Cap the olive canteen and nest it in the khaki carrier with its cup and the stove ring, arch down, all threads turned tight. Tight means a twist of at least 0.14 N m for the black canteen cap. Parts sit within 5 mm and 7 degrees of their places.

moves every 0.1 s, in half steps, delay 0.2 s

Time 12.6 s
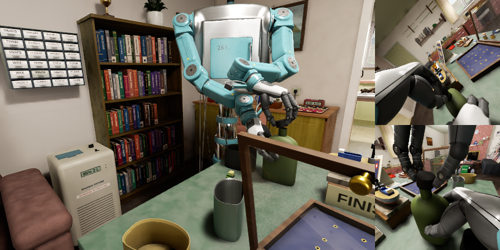C515 R569564403559570461445500416053t515513624i521580625m504580625e507503490 L570539403522595478431531566026t515474624i521434625m504433625e600499475

Rt502531494i500480497m501489498 L512504488519500517500e517492489
L511504490524500525500e517494491
Rt501529494i500482497m500490498 L507504493522500527500e515494492
Rt501528494m500491498 L503504495520500521500
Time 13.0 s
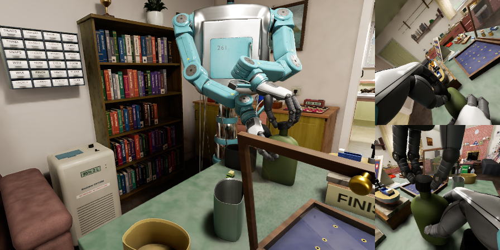C515 R569563403559570461445500416053t516512624i521580625m504580625e507503490 L572540401514598487429519568026t515474624i521434625m504433625e603497473

Rt501527495i499483497 L500506500512500514500
L498504500507500507500
hold
L500500500
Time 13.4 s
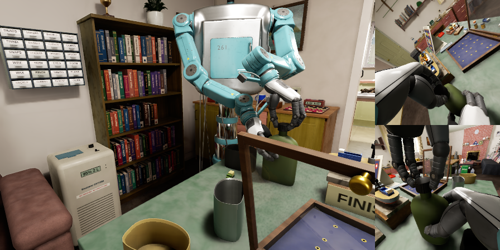C515 R569564403559571461445500416053t515512624i521580625m504580625e507503490 L571541401500600499428501569026t515474624i521434625m504433625e604497472

hold
hold
L500504500t502486496
L500508500500506500500
L500508502500532500500
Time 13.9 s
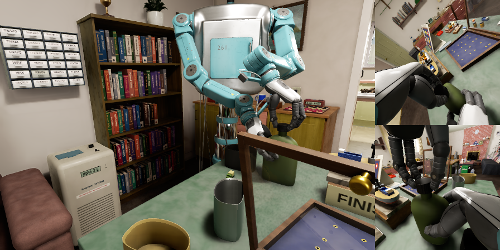C515 R569564403559570461445500416053t515512624i521580625m504580625e507503490 L571541401500600500428500569026t515474624i521434625m504433625e604497472

L502504502500560500500
L503502504500586500500
L502502502500602500500e603502512
L500502502500608500500
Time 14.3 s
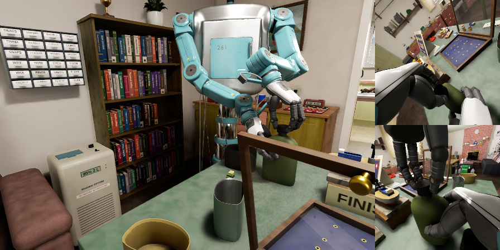C515 R569564403559570461445500416053t515512624i521580625m504580625e507503490 L572542401500600500451500587026t516474624i521433625m504433625e615499475

L502502502500610502500
L502504502500610502500
L502502502500608500500
L504504501502604500500t499486496
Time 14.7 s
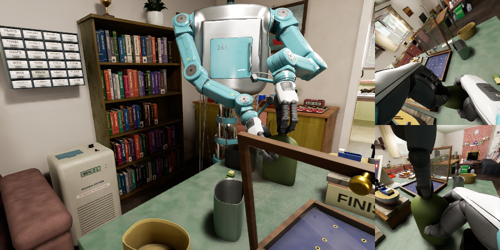C515 R569564403559570461445500416053t515512624i521580625m504580625e507503490 L572543402500600500535500594026t516474624i521433625m504433625e634495475

L504504499502598502500
L504504499502594502500e490456461
L504504497500592500500
L504504497500590500500t500492499i500507499m500502500
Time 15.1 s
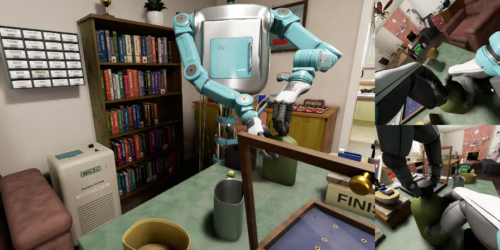C515 R569564403559570461445500416053t515512624i521580625m504580625e507503490 L572543402500600500588499548025t515473624i521433625m504432625e637486468

L502504498500584500500t500499500i500501500m500501500
L502504498502558500500t500501500i500499500m500499500
L502504500502498500500t500501500i500499500m500498500
L502502500502446500500t499502500i500498500m500497500
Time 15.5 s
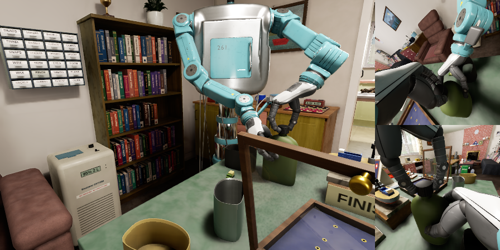C515 R569564403559570461445500416053t515512624i521580625m504580625e507503490 L572543402500600500600500495028t516475624i521431626m504432625e624480460

L503502504500418500500t499503500i500498500m500497500
R500500500 L498500502500410500500t500504500i499496500m500497500
L496500501500408500500
L496498501500408502500
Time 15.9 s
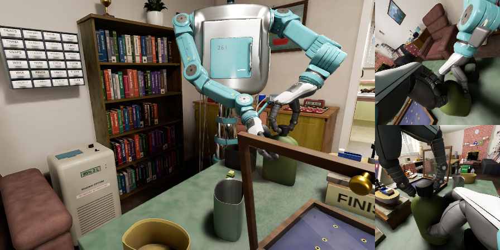C515 R569564403559570461445500416053t515512624i521580625m504580625e507503490 L573543402501600500594499535033t515477624i521429626m504429625e636485467

L498500500500404502500t500501500i500499500m500499500e495540531
L498498498498396502500i501500500
L497498496498390500500t500501500
L499500496500388500500
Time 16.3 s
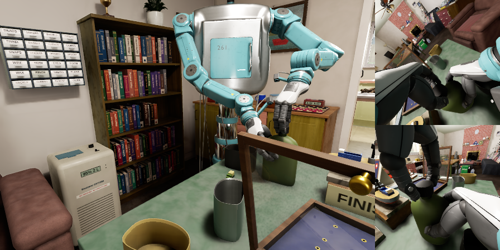C515 R569564403559571461445500416053t515512624i521580625m504580625e507503490 L572543402500600501543499590037t515479624i520426626m504427625e636492473

L499500496500388500500
L502500498500388498500e399512490
L500502500502388498500t500496500i500506500m500505500
L500500498502390498500
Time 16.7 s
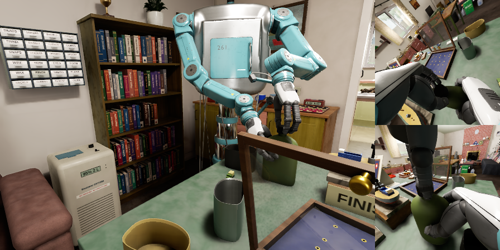C515 R569564403559570461445500416053t515512624i521580625m504580625e507503490 L572543401499600500466500594038t515480624i521426626m504427625e619498474

L500500500502396498500t500496500i500506499m500505500e392460471
L500502502502410498500t500501500i500506499m500505500e413442461
L500500502502436498500i500501500m500505500
L500500502502468500500t500499500m501500500
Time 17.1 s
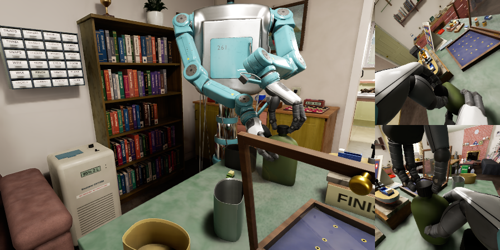C515 R569564403559570461445500416053t515512624i521580625m504580625e507503490 L572543401499600500415500553029t515477624i521433625m504432625e598491468

Lt501493499i500502499m500501499
Lt501488498i500506498m500502499
L500500500t501490498m500503499
L500500500500504500500m500504499e512500496
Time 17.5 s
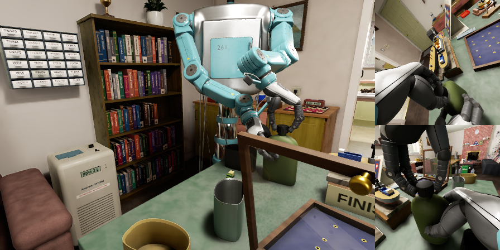C515 R569564403559570461445500416053t515512624i521580625m504580625e507503490 L572543401500600500406500534028t515476624i521434625m504433625e594488467

L500498500500530500500t500491498i499506499e546510495
L500500500500562498500
L500500502500588500500i499507499e603530510
L501500504500602500500t500489498i500508498m501505499
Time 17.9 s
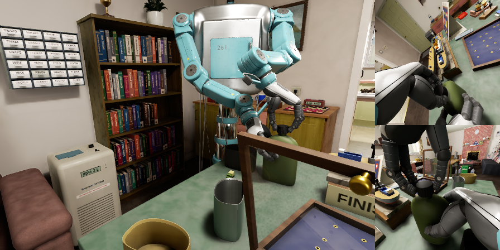C515 R569564403559570461445500416053t515512624i521580625m504580625e507503490 L572543401500600500412500547026t516475624i521434625m504433625e602490467

L501502504500608500500t500487497i500509497m501505498
L501502504500610502500
L500502502500610502500
L502500502500610500500
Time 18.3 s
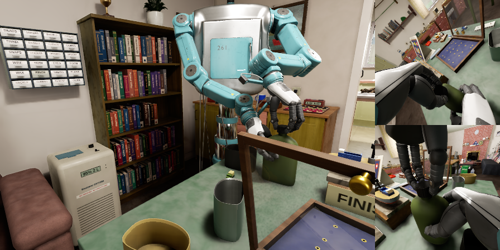C515 R569564403559570461445500416053t515512624i521580625m504580625e507503490 L572543402501600500466500594026t516475624i521435625m504434625e625493469

L502500502500610500500
L502502502502606502500
R500500500502502500500t502529494 L504502499502596502500
L506502497500586502500
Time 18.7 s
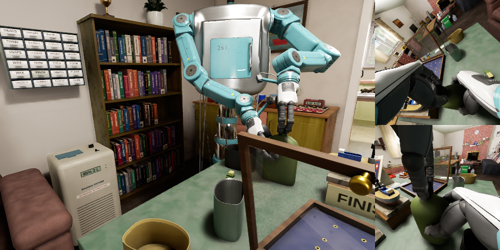C515 R569564403559570461445500416053t514512624i521580625m504580625e507503490 L572543402501600500543500590026t516475624i521434625m504434625e639486469

L506502497500582502500
R500502498 L505502495500580500500
L503502495500582500500
Rt503528494 L503502495500582500500t499494499i500504499m500503499
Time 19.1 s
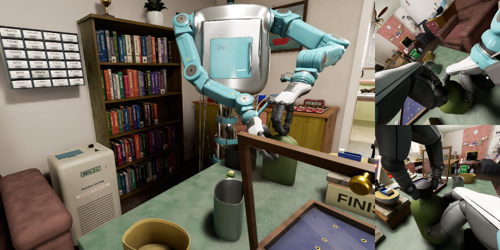C515 R569563403559571461444500417053t514512624i521580625m504580625e507503490 L572543402501600500591499542026t516475624i521434625m504434625e638480465

L501502496500580500500t500501500i500501500m500501500
L502502498500544500500i500499500m500499500
L500502500502484500500t500502500i500499500m500498500
Rt502527495 L502502500502438500500t500502500i500498500m500498500
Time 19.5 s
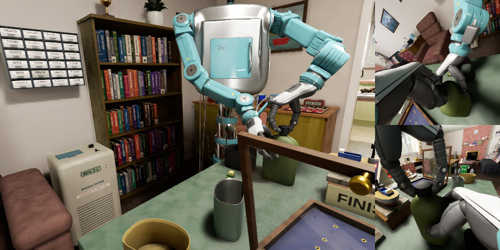C515 R569564403559571461444500417053t515512624i521580625m504580625e507503490 L572543402500600499600500494028t516476624i521433625m504433625e625478459

L502502500500422500500t500503500i500498500m500498500e573506529
Rt502526496i500484498 L500500500500418500500t500503500i500496500m500497500
L498498500500418502500m500497500e545508525
Rm500492499 L498498500500418502500i499497500
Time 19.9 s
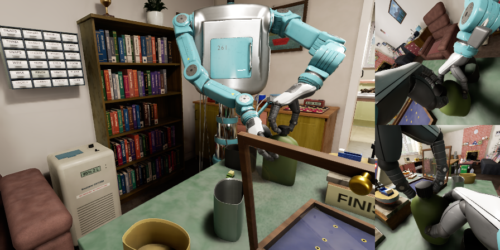C515 R569564403559571461444500417053t516512624i521580625m504580625e507503490 L573544402501600500594499535033t516478624i522430625m504429625e638479464

Rt502527495 L496498499498416502500i499500500
Rt502528494i499483497m500491498 L496498499498408500500i500501500m500501500
Rt502529494i499482497m500490498 L498498498498398500500i500499500m500499500
Rt502530494i499481497 L499498496500392500500t499500500m500499500
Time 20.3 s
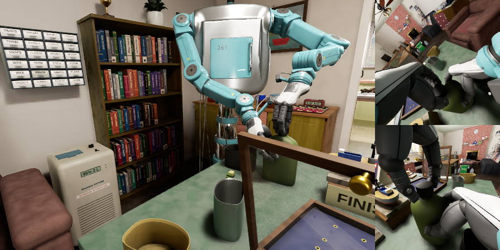C515 R569564403559571461444500417053t515512624i521580625m504580625e507503490 L572544402500600501551499586037t516480624i521428625m504427625e640485469

L499500496500390500500
L499500496500388500500e406526495
L500502498500388498500t500498500i500502500m500503500
Rt502529494i500482497 L500500498500388498500t500495500i500505500m500505500
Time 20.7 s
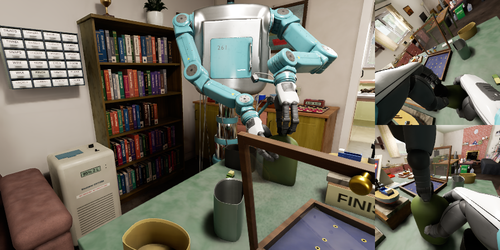C515 R569564403559571461444500417053t515512624i521580625m504580625e507503490 L572543402499600500485500599038t515480624i521427625m504426625e626493470

L500500498502392498500m500505500
L500500500502402498500t500496500i500505500m500505500e391468479
L498502502502420498500t500501500i500505500m500505500e413454475
Rt502528495i499483497 L500500502500452498500i500499500m500505500
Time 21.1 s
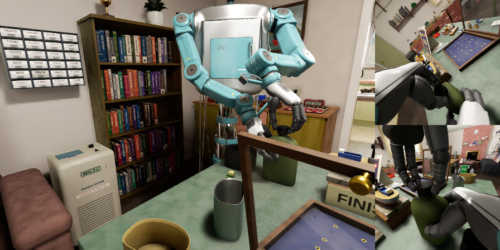C515 R569564403559571461444500417053t515512624i521580625m504580625e507503490 L572543401499600500420499560030t515476624i521431625m504431625e603491467

Lt501497500i500501500m500501500
Lt501490498i500504499m500501499
Rt502527495m500491498 Lt501488498i500507499m500502499
Lt501492498i500506498
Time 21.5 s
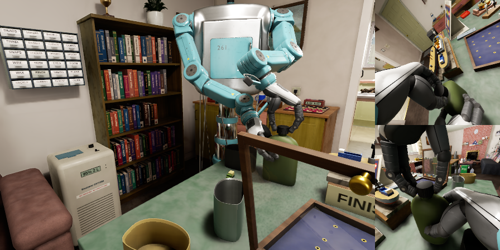C515 R569564403559571461445500417053t515512624i521580625m504580625e507503490 L572543401500600499406500534028t515476624i521432626m504433626e596486465

Lt501491498i499507498m500503498
L500500500500504500500
L500500498500530500500e542504495
L498500500500560500500t501490498m500503499
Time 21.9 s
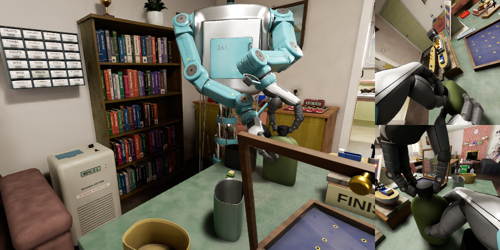C515 R569564403559571461445500417053t515512624i521580625m504580625e507503490 L572543401500600499407500537026t515475624i521433625m504433625e597487465

L500500502502588500500
L501502504502602502500t501489497i500507498
L501502504500608502500t501488497i500508498m500504499
L501500504500610500500t500487497i500509498
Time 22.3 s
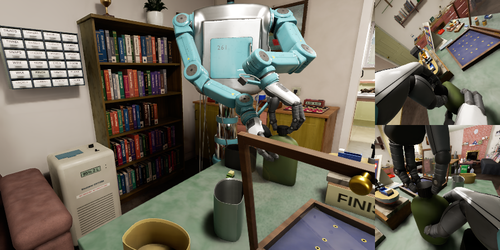C515 R569564403559571461444500417053t516512624i521580625m504580625e507503490 L572543401500600500448500585026t516474624i521432625m504433625e615490466

R498500500 L498500502500610500500
L500502502500610502500e585464503
L500502502500606502500t500489497
L502502502502602502500
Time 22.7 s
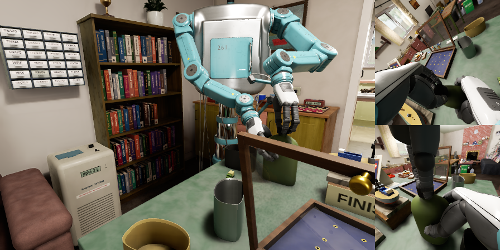C515 R569564403559571461444500417053t515512624i521580625m504580625e507503490 L572544402501600500524500597026t516473624i521432625m504433625e635487468

L502502500502592502500
Rt501528494 L502502498500582502500
L504502497500576500500
L504502497500574500500
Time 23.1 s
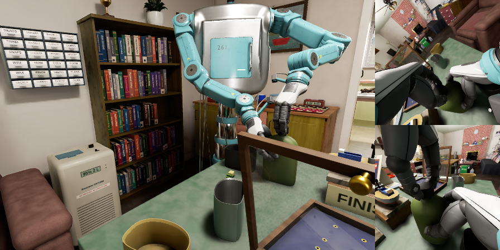C515 R569564403559571461445500417053t515512624i521580625m504580625e507503490 L572544402500600500578500563026t515473624i521432625m504433625e642478465

L502502498500576500500
L500502498500578500500t499492498i500508498
L502502498500578500500t500497500i500503500m500501500
Rt501527495i500484498 L500502500500568500500t500501500i500499500m500499500
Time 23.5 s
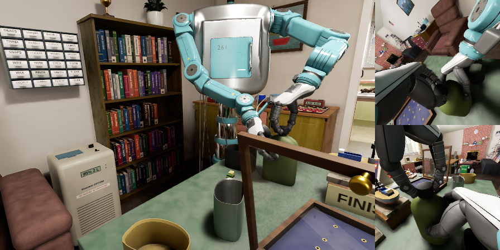C515 R569564403559571461444500417053t515512624i521580625m504580625e507503490 L572544402500600500599500514026t515474624i521432625m504433625e634477461

L500502500500516500500t500501500i500499500m500498500
L500502500500460498500t500502500i500498500m500498500
L504500501500428498500t500502500i500497500m500497500
Rt502526496 L502500502500420500500t500504500i500496500m500496500e572494521
